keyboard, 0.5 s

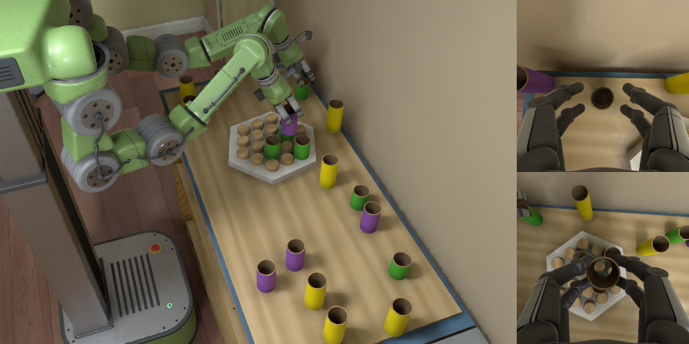R 83 972 1120, 39 90 17, 42 -1 -91, 27, tips 19 -20 146, 18 23 146, -18 24 146, -18 -23 146. L 142 1062 1409, 44 88 15, 33 0 -94, 56, tips 19 36 147, 18 -36 147, -18 -36 146, -18 36 146. Base. Camera 1165, 0 74 68, 100 0 0

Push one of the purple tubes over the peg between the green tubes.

R> a2 f18 w13 x15 thumb 0 0 -1 index 0 3 1 middle 0 3 0 ring 0 -2 0
